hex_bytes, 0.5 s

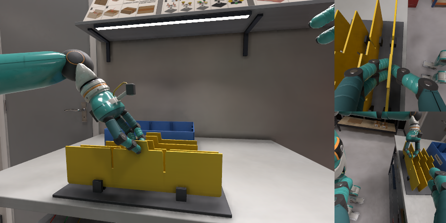R 193 -80 127, -82 52 25, 16 -20 97, 126, tips 0 -75 146, 12 74 147, -12 74 147. L -72 109 353, 59 81 -1, -11 6 -99, 0, tips 0 7 144, 12 -7 146, -12 -7 146. Base. Camera 238, 0 7 100, 100 0 0

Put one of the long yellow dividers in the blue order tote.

800800800800800800000800800800800800800800800800ADA7B840E800800800FFF800800800800800800800800800800800800
